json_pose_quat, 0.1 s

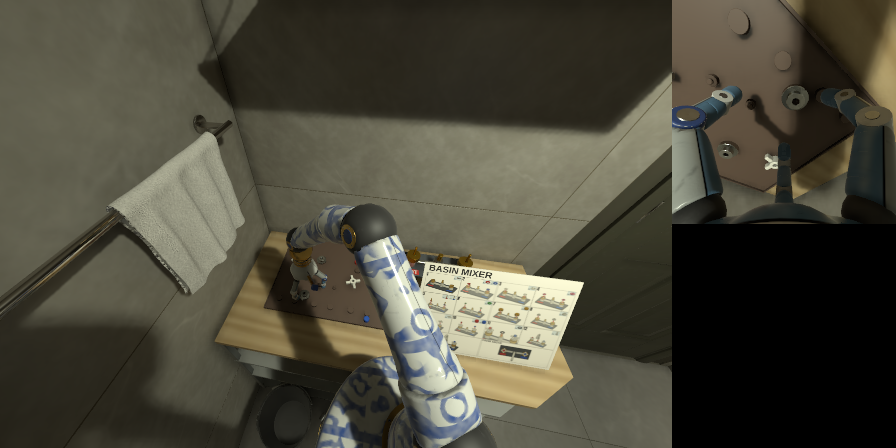R 447 352 63, -1 0 -100, -15 99 0, 95, tips 0 -60 147, 47 27 147, -46 27 147. Base. Camera 20 165 833, 70 13 -71, 18 -98 0
{"arm": {"position": [0.447, 0.352, 0.063], "rotation": [0.004, 0.077, -0.997, 0.001], "gripper": 0.095, "thumb": [0.000, -0.060, 0.147], "index": [0.047, 0.027, 0.147], "middle": [-0.046, 0.027, 0.147]}, "base": [0.000, 0.000, 0.000]}

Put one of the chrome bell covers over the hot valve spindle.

{"arm": {"position": [0.444, 0.354, 0.061], "rotation": [0.004, 0.096, -0.995, 0.001], "gripper": 0.076, "thumb": [0.000, -0.052, 0.147], "index": [0.037, 0.021, 0.145], "middle": [-0.036, 0.021, 0.144]}}
